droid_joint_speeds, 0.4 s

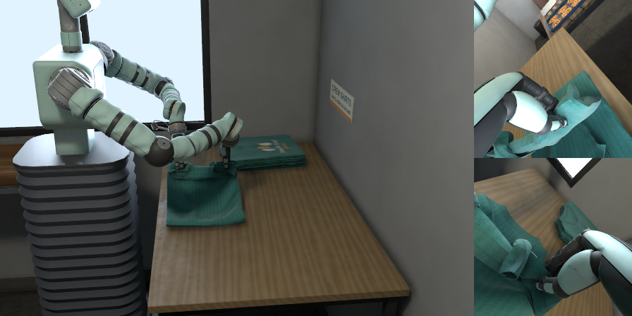R joints 50 23 -42 73 98 -82 -23, 495 -25 161, -1 0 -100, 8 100 0, 4, tips 13 22 105, 18 39 104, 4 39 105. L joints 52 36 -71 115 70 -63 24, 323 -26 161, 0 -1 -100, -18 98 -1, 3, tips 12 -29 105, 17 -46 105, 4 -45 105. Torso joints 357. Base. Camera 365 -1645 856, 10 92 -38, 99 -11 0

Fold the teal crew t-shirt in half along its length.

[0.00, -0.28, -0.06, -0.37, -0.19, 0.21, -0.23, 0.99, 0.000, 0.000, 0.000, 0.000, 0.000, 0.000, 0.000, 0.000, 0.000, -0.21, 0.16, -0.04, -0.07, -0.09, 0.25, -0.33, 1.00, 0.000, 0.000, 0.000, 0.000, 0.000, 0.000, 0.000, 0.000, 0.000, 0.000, 0.000, 0.000, 0.000]
